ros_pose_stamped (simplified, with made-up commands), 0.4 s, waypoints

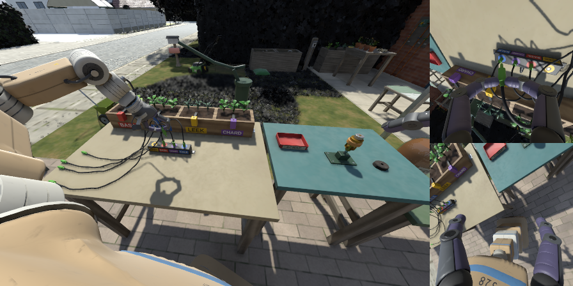R 359 -177 1218, 37 24 -90, -13 -94 -31, 126, tips 0 -74 146, 0 74 147. L 428 472 985, 41 -20 -89, -39 84 -37, 8, tips 0 13 130, 0 -11 131. Base. Head 29 42. Camera 95 42 1361, 65 35 -67, 48 -88 0
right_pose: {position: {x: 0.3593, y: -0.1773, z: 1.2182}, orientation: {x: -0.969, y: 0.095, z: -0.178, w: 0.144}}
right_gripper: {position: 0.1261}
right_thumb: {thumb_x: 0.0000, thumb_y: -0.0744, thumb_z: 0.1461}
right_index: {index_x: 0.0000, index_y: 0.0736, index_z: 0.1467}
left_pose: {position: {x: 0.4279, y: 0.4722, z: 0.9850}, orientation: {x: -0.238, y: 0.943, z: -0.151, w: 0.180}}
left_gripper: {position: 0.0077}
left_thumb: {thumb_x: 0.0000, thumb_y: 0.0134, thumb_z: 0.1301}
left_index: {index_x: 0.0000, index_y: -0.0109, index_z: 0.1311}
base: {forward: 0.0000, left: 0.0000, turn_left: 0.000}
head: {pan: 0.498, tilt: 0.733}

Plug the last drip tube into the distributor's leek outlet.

right_pose: {position: {x: 0.3593, y: -0.1774, z: 1.2181}, orientation: {x: -0.969, y: 0.095, z: -0.178, w: 0.144}}
left_pose: {position: {x: 0.4378, y: 0.5702, z: 0.9292}, orientation: {x: -0.033, y: 0.953, z: -0.045, w: 0.297}}
left_gripper: {position: 0.0000}
left_thumb: {thumb_x: 0.0000, thumb_y: -0.0093, thumb_z: 0.1117}
left_index: {index_x: 0.0000, index_y: 0.0232, index_z: 0.0987}
base: {forward: 0.0001, left: -0.0001, turn_left: 0.000}
